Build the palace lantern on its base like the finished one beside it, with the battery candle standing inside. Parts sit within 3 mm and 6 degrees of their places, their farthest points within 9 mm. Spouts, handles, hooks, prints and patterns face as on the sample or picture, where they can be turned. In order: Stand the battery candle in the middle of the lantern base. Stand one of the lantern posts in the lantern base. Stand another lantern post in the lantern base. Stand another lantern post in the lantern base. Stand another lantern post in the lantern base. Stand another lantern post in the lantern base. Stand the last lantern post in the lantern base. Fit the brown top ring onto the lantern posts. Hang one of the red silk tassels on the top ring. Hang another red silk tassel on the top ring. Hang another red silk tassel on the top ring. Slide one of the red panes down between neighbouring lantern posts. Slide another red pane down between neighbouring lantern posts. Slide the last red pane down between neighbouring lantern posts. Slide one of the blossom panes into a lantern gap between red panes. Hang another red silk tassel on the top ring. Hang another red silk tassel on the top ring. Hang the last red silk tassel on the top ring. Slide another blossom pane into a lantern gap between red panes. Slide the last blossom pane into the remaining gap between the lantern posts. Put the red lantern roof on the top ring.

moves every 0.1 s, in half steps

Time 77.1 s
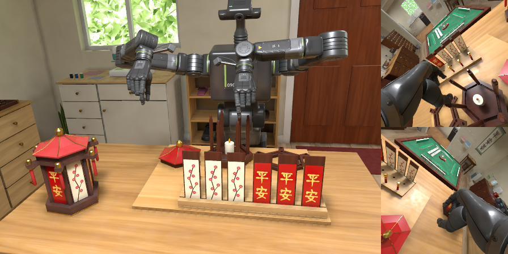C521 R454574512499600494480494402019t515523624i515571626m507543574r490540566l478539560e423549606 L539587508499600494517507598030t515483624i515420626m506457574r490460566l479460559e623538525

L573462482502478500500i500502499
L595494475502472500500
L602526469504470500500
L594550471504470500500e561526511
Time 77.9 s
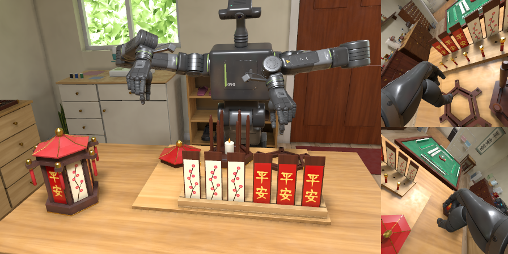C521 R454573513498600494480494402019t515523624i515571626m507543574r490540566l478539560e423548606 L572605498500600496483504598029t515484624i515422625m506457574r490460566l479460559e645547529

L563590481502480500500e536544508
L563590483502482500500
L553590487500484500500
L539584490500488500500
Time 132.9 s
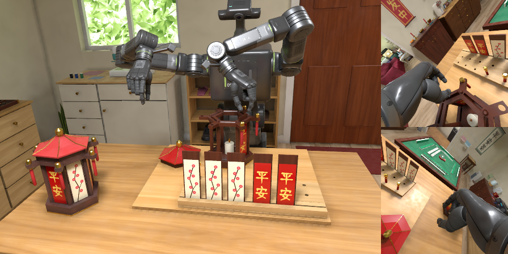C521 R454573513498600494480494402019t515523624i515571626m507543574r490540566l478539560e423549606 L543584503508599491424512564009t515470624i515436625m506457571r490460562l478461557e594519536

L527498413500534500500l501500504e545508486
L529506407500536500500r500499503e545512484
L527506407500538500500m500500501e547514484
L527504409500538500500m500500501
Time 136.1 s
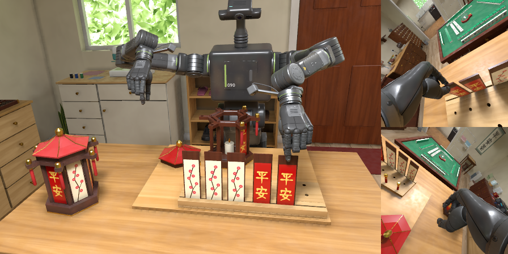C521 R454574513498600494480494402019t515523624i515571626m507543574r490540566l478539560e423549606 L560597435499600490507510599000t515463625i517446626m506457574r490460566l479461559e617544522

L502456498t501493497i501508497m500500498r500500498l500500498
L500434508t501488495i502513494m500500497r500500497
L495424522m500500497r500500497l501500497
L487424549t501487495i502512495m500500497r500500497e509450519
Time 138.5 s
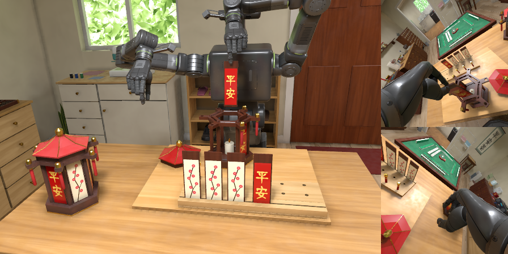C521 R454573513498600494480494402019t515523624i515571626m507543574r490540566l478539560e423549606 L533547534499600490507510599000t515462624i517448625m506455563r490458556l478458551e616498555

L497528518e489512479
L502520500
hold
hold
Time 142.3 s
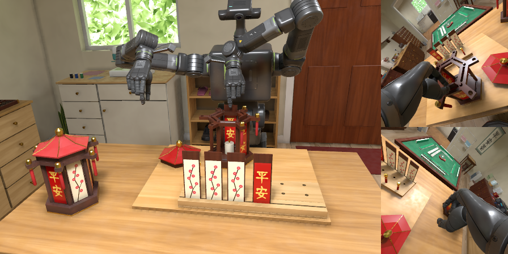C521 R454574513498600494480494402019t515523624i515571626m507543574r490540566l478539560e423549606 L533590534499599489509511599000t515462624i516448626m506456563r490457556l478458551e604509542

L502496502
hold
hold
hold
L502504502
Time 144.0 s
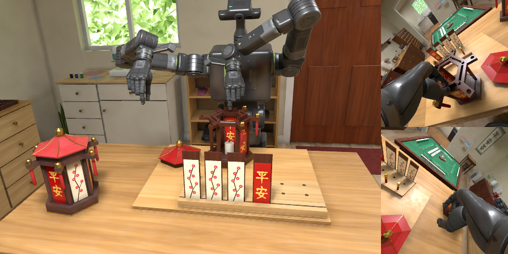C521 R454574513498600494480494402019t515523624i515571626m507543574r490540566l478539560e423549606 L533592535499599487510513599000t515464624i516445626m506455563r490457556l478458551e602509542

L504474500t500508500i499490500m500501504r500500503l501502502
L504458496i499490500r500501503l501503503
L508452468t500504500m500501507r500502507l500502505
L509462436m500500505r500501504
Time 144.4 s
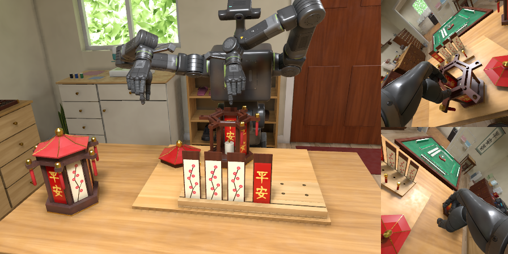C521 R454573513498600494480494402019t515523624i515571626m507543574r490540566l478539560e423549606 L534585531499599487509513599010t515471624i515435626m506457569r490459561l478461555e606508543

L513480409m500500503l501500503e543518480
L514494395m500500502r500500502l501500502e537524476
L514502391m500500502e531530474
L514502391500498502500m500500502r500500502l500500502e525532475
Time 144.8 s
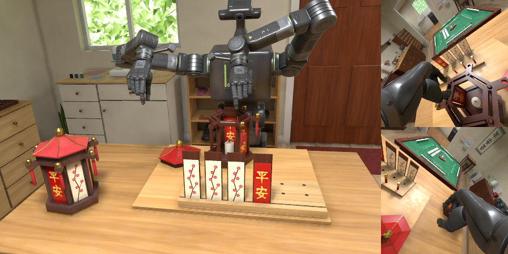C521 R454574513498600494480494402019t515523624i515571626m507543574r490540566l478539560e423549606 L536584509499599488509512599010t515471624i515435626m506457572r490459564l479461558e614513539

L516502391m500500502r500500502e519532477
L516500391500498500500m500500502e513532477
L516498393e507532476
L516498393m500499501r500501501e501534476
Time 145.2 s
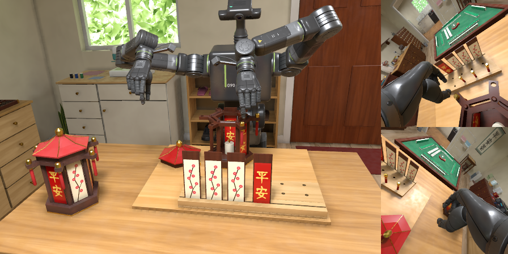C521 R454573513498600494480494402019t515523624i515571626m507543574r490540566l478539560e423549606 L538584487500599489508511599010t515471624i515435626m506457574r490459565l478461559e617520534

L516498393500498502500e495532478
L516498391e487534477
L514496391e477532479
L514496393500500500500
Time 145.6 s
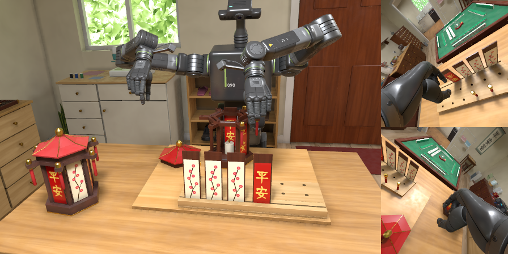C521 R454574513498600494480494402019t515523624i515571626m507543574r490540566l478539560e423549606 L541584464499599490507510599011t515471624i515435626m506456574r490460566l478461559e615526529

L514496393
L512500394500498502500
L511514404500498502500
L508530422
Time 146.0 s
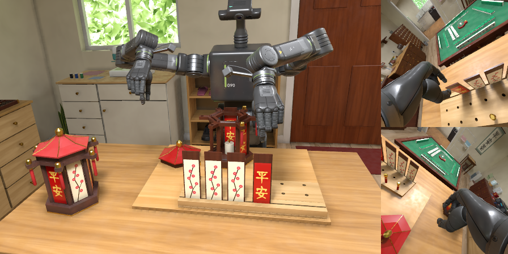C521 R454574513498600494480494402019t515523624i515571626m507543574r490540566l478539560e423549606 L544586443499600491507509599011t515471624i515435626m506456574r490460566l478461559e607537524

L504538456
L501536484e482520493
L502520498
hold
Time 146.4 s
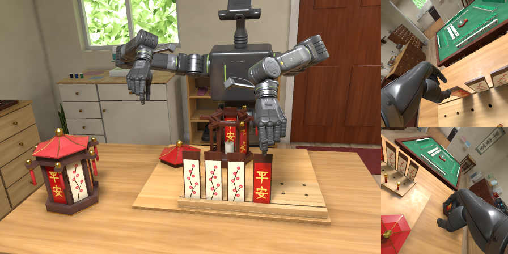C521 R454574513498600494480494402019t515523624i515571626m507543574r490540566l478539560e423549606 L544592438499600490507510599011t515471624i515435626m506456574r490460566l478461559e603542523

L502498504
hold
L502498502
L502498502t500497500i500505499
L504508506t500495500i500507499
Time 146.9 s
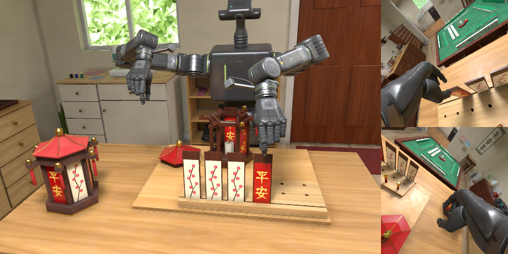C521 R454574513498600494480494402019t515523624i515571626m507543574r490540566l478539560e423549606 L544592439499600490507510599009t515471624i515436626m506456574r490460566l478461559e604542523

L503518510502500500500
L506524508t500496500i500504500
L504520504t500496500i500504500
L502512502t500496500i500504500
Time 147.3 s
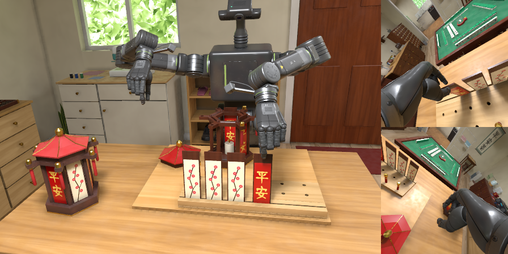C521 R454574513498600494480494402019t515523624i515571626m507543574r490540566l478539560e423549606 L544597440499600491506509599000t515465624i516443625m506456574r490460566l478461559e605543522

Lt500495500i500505500
Lt500495500i500504500
Lt500498500
L502498498t501495498i501505498r500500499
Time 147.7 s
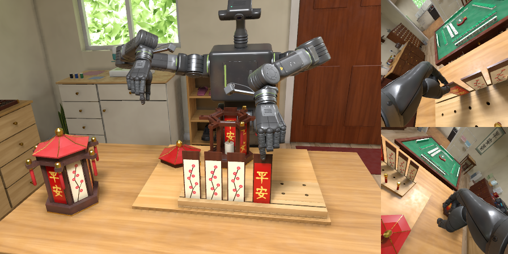C521 R454574513498600494480494402019t515523624i515571626m507543574r490540566l478539560e423549606 L544597440499600491507509599000t515462625i516445626m506456574r490460566l478461559e605543522

L500494494t501491496i502510496m500500497r500500497l501499498
L500476492t501487495i502512495
L500452496m500500497r500500497l501499497
L498430508498504500500i502512495m500500497r500500497
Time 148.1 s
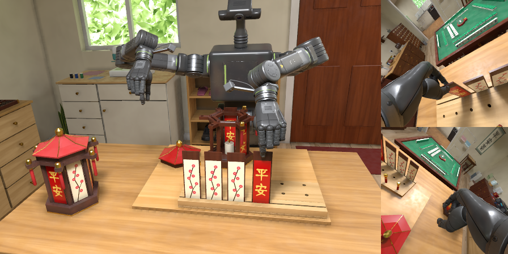C521 R454574513498600494480494402019t515523624i515571626m507543574r490540566l478539560e423549606 L543593438499600491506509599000t515461624i516447625m506456571r490460563l479460557e603543522

L493422526498510500500t502488496m500500497r500500497l500500498
L485418551500520500500m500500497r500500497l500500498e525450517
L478420573500528500500
L473422585500532500500m500500497r500499497l500499498
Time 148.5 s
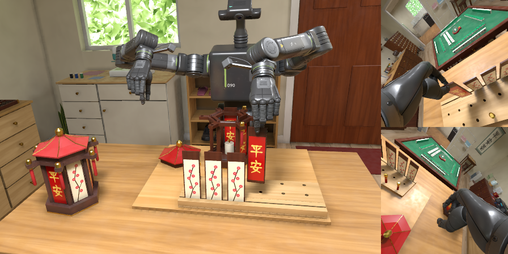C521 R454573513498600494480494402019t515523624i515571626m507543574r490540566l478539560e423549606 L540577447498600491519510598000t515461624i516447625m506456567r490460560l479460554e608533526

L473424587500534500500
L471422587502534500500m500500497r500499498l500499498
L471422587502534500500e519462521
L471422587502534500500e517464523
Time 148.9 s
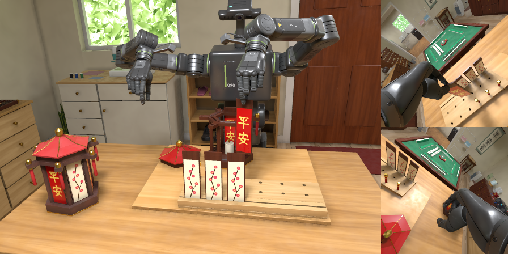C521 R454574513498600494480494402019t515523624i515571626m507543574r490540566l478539560e423549606 L534562464496600491541509591000t515461624i516447625m507456564r490459557l478459552e615526530

L471422589500534500500m500499498r500499499l500499499e513468521
L471430591500534500500e511476517
L471440593502536500500e509482515
L469462598502538502500r499499499e511488511
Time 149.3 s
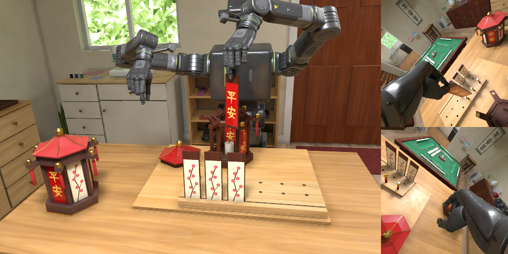C521 R454574513498600494480494402019t515523624i515571626m507543574r490540566l478539560e423549606 L527548483495600492562509578000t515461624i516447625m507455563r490458556l478458551e617520534

L465482602502540500500e510494507
L464494606500542500500e506498502
L465498602500540500500e500502498
L469504596502536500500e498506496
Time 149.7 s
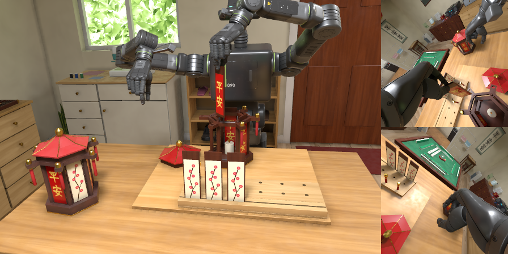C521 R454574513498600494480494402019t515523624i515571626m507543574r490540566l478539560e423549606 L520546504493600494582509557000t515461624i516447625m507455562r490458556l478458551e619519535

L474508583502532500500e494504496
L485520551502520500500
L495526520500508502500
L502520504
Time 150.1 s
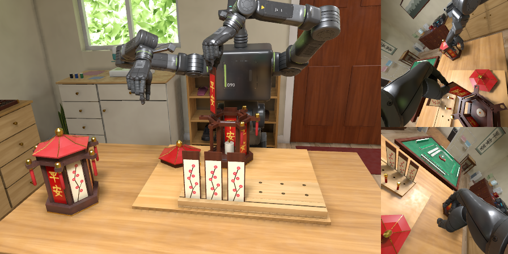C521 R454574513498600494480494402019t515523624i515571626m507543574r490540566l478539560e423549606 L515550515492600496589509544000t515461624i516447625m507455562r490458556l478458551e619520534

hold
hold
L502498502
hold
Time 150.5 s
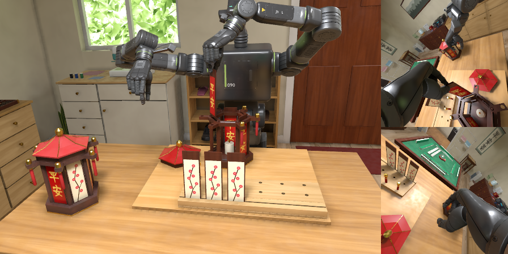C521 R454574513498600494480494402019t515523624i515571626m507543574r490540566l478539560e423549606 L516551515491600496589509544000t515461624i516447625m507455562r490458556l478458551e619520533

L504502502500500498500
L504504502
L504504504500502498500
L504504504
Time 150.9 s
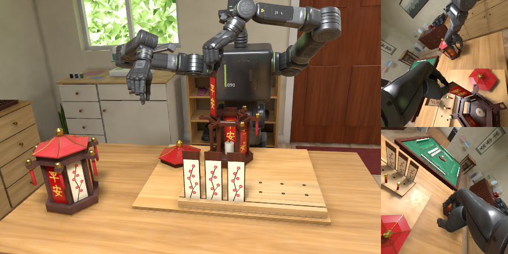C521 R454574513498600494480494402019t515523624i515571626m507543574r490540566l478539560e423549606 L516552515493600496590508543000t515461624i516447625m507455562r490458556l478458551e619521533

L504506504
L504508502
L504510502
L504510502
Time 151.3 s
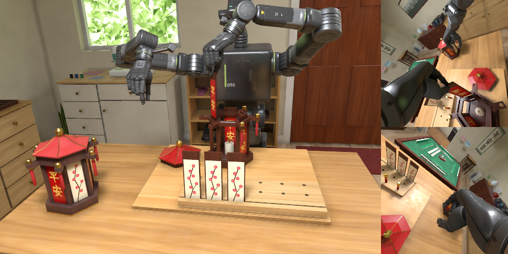C521 R454574513498600494480494402019t515523624i515571626m507543574r490540566l478539560e423549606 L516554516493600496590508543000t515461624i516447625m507455562r490458556l478458551e619521533

L502506502
hold
hold
hold
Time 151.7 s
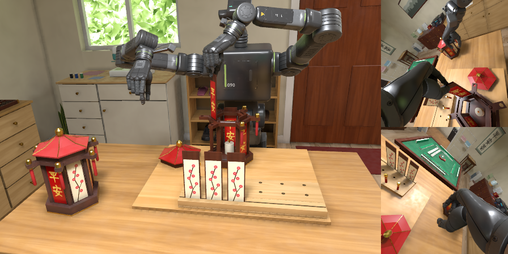C521 R454574513498600494480494402019t515523624i515571626m507543574r490540566l478539560e423549606 L516555516493600496590508543000t515461624i516447625m507455562r490458556l478458551e619522532

L504516502
L504538502
L504562502e507518490
L502576500500500500500t503487496i502511496r500499500e503518490
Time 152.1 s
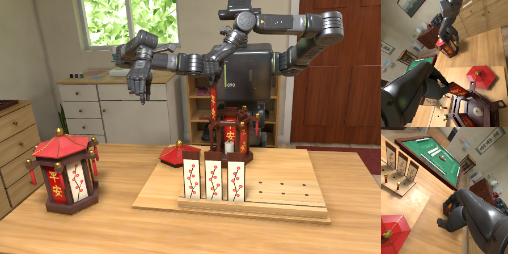C521 R454574513498600494480494402019t515523624i515571626m507543574r490540566l478539560e423549606 L516564516493600496590508543000t515461624i516447625m507455562r490458556l478458551e620524531

L502588500
L502590502
L502586502
L502578502
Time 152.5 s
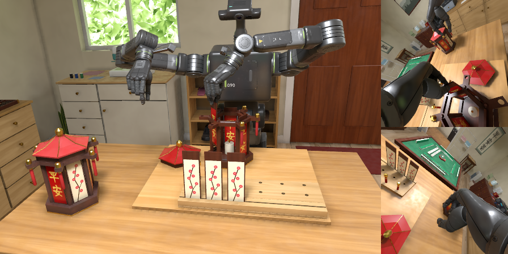C521 R454574513498600494480494402019t515523624i515571626m507543574r490540566l478539560e423549606 L516582516493600496590508543000t515460624i517446626m507455562r490457556l478458551e620530528

L502562502e497520490
L504544502
L504520500
hold
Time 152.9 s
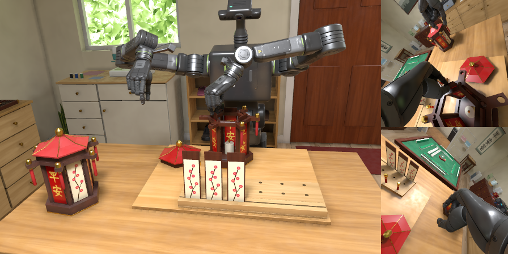C521 R454574513498600494480494402019t515523624i515571626m507543574r490540566l478539560e423549606 L516590516493600496590508543000t515460624i517446626m507455562r490457556l478458551e620534526

L502498502
hold
L502498502
L502502500
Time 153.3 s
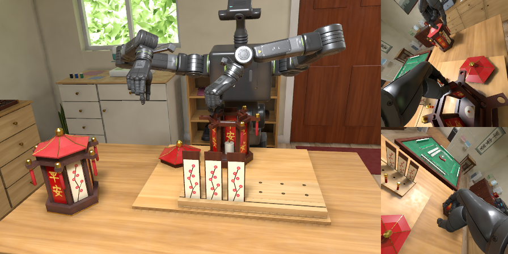C521 R454574513498600494480494402019t515523624i515571626m507543574r490540566l478539560e423549606 L516590516493600496590508543000t515460624i517446626m507455562r490457556l478458551e620534526

L504508500500502502500
L504510502500504502500
L504510502
L502504502498502500500
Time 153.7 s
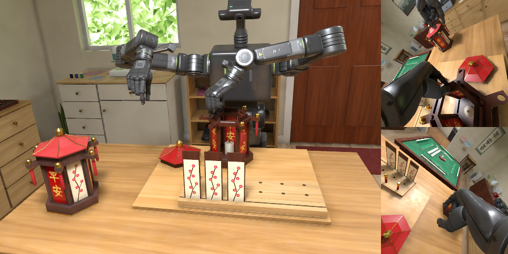C521 R454574513498600494480494402019t515523624i515571626m507543574r490540566l478539560e423549606 L516593516492600496591509541000t516460624i517446626m507455562r490457556l478458551e620535526

hold
L502498502
hold
Lt501491497i501510496
Lt500497499i500503499
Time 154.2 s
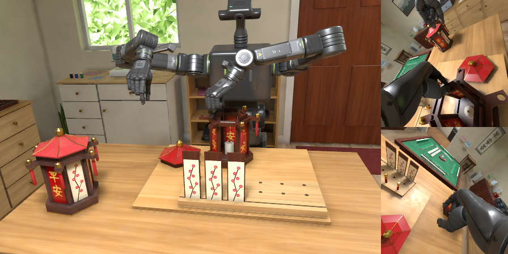C521 R454574513498600494480494402019t515523624i515571626m507543574r490540566l478539560e423549606 L516593516493600495591509541000t515460624i516446625m507455562r490457556l478458551e620535526

L502500500t500501500i500499500
Lt500501500i500499500
L502498502t500502500i500498500
L504494502t501502500i500498500
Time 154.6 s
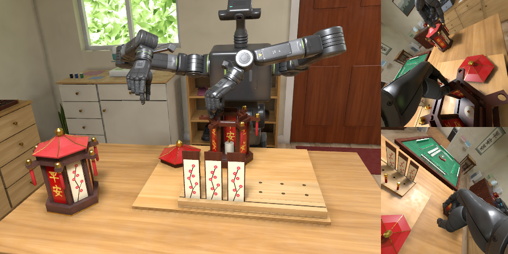C521 R454574513498600494480494402019t515523624i515571626m507543574r490540566l478539560e423549606 L516593515493600495591509541000t515462624i516444626m507455562r490457556l478458551e620535525

L504490502t500506500i499494500m500500502r500501501l500501501
L502474502t500508500i499491500r500500503l500500503
L502458498500498500500m500501507r500501504l500501504
L507454474500488500500m500503506r500503505l501502505
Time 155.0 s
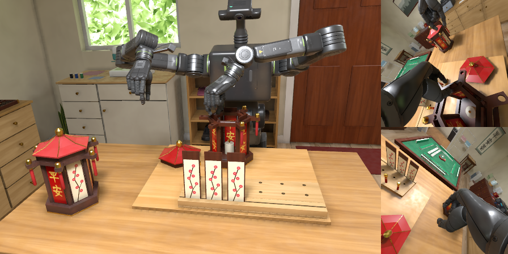C521 R454574513498600494480494402019t515523624i515571626m507543574r490540566l478539560e423549606 L516589515493600495591509541009t515470624i515436626m507455566r490458559l478458554e621534526

L511464446500478500500m500501506r500502506e498482508
L514482425500468500500m500500505e494490504
L515496415500464500500r500499503l500500502e488494501
L517506411500462502500r500500502e486502497
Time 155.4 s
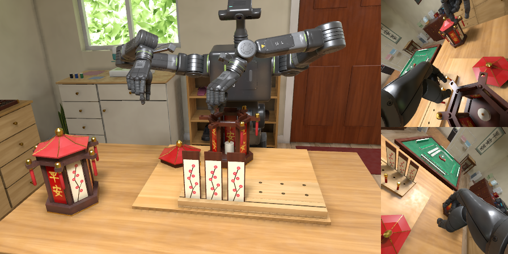C521 R454574513498600494480494402019t515523624i515571626m507543574r490540566l478539560e423549606 L518585502494600495581508558010t515471624i515435626m507457573r490460565l478460558e620532527

L517506411500460502500e480502497
L517506413500460500500l501500501e474506495
L517506413498462500500e468506494
L517506413498462500500l501501501e466508494
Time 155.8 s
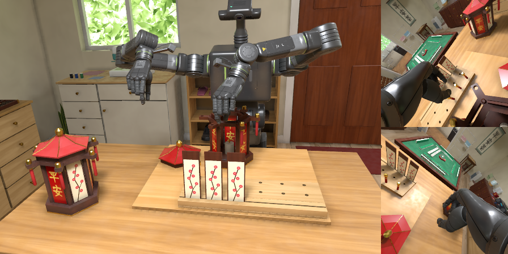C521 R454573513498600494480494402019t515523624i515571626m507543574r490540566l478539560e423549606 L521586483495600493561508578010t515471624i515435626m507457574r490460566l479460559e615533526

L515506411498462500500e458510494
L517506411500460500500e454514494
L517506413500462502500e450516493
L517506411498462502500
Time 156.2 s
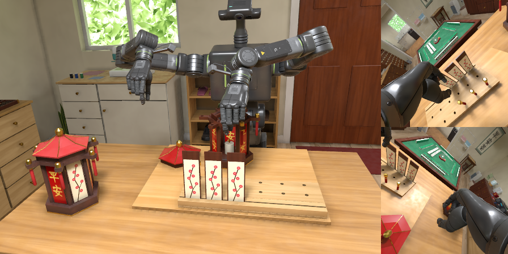C521 R454574513498600494480494402019t515523624i515571626m507543574r490540566l478539560e423549606 L524588464497600493538508592010t515471624i515435626m507457574r490460566l479461560e606535525

L515504413498462500500
L514506417498462500500
L514506423498466500500
L511512446498476500500
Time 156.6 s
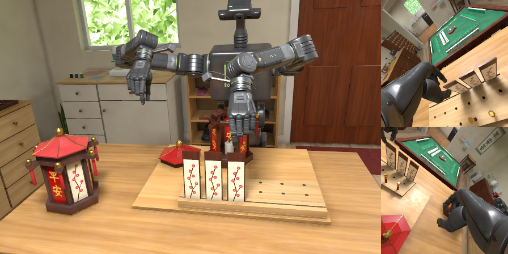C521 R454574513498600494480494402019t515523624i515571626m507543574r490540566l478539560e423549606 L526590446499600492513508599010t515471624i515435626m507457574r490460566l479461560e593542524

L508518470498486500500
L505512488
hold
hold
